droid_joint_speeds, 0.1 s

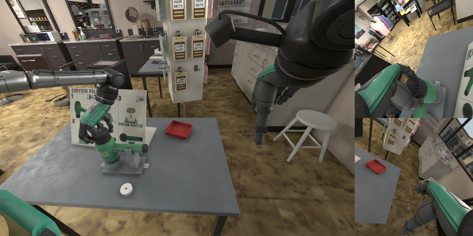R joints 122 35 -84 120 -100 94 -96, 425 -24 356, 0 0 -100, 100 0 0, 96, tips 15 -12 123, 21 106 124, 4 106 125, -13 107 122, -28 104 102. L joints 137 64 -142 92 101 -111 171, 397 467 190, -1 0 -100, 90 -44 -1, 57, tips 16 -9 125, 24 -80 125, 6 -81 126, -10 -42 56, -22 -41 51. Torso joints 235. Base. Camera 144 34 542, 74 33 -59, 37 -93 -5

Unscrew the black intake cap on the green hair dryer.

[-0.01, 0.00, -0.01, 0.00, -0.01, -0.01, 0.01, 0.00, 0.000, 0.000, 0.000, 0.000, 0.000, 0.000, 0.000, 0.000, 0.000, 0.000, 0.000, 0.000, 0.000, 0.000, 0.000, -0.34, 0.43, 0.66, 0.55, -0.96, -0.18, -0.78, 0.30, 0.000, 0.000, 0.000, 0.000, 0.000, 0.000, 0.000, 0.000, 0.000, 0.000, 0.010, 0.010, 0.003, 0.023, 0.024, 0.006, 0.000, 0.000, 0.00]
